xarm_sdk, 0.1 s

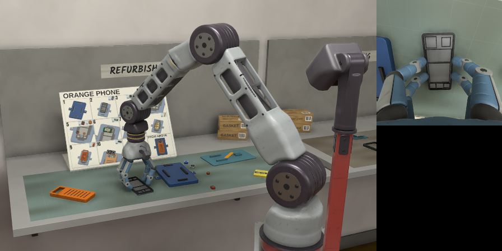R 813 -256 18, 0 0 -100, 76 65 0, 50, tips 18 -33 147, 18 33 146, -18 33 146, -18 -33 146. Base. Camera 436 1169 661, 14 -95 -29, -99 -14 1
arm.set_servo_cartesian([813.3, -255.5, 18.4, 180.0, 0.3, 130.4])
arm.set_gripper_position(334)
arm.move_thumb(18.4, -32.6, 146.6)
arm.move_index(18.4, 32.9, 146.4)
arm.move_middle(-18.4, 32.8, 146.4)
arm.move_ring(-18.4, -32.5, 146.5)
base.move(0.0, 0.0, 0.0)

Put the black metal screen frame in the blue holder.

arm.set_servo_cartesian([813.1, -255.1, 16.1, 179.9, 0.3, 130.3])
arm.set_gripper_position(186)
arm.move_thumb(18.4, -22.9, 145.0)
arm.move_index(18.4, 20.0, 144.0)
arm.move_middle(-18.4, 20.0, 144.1)
arm.move_ring(-18.4, -19.4, 144.2)
base.move(-0.1, 0.0, 0.0)
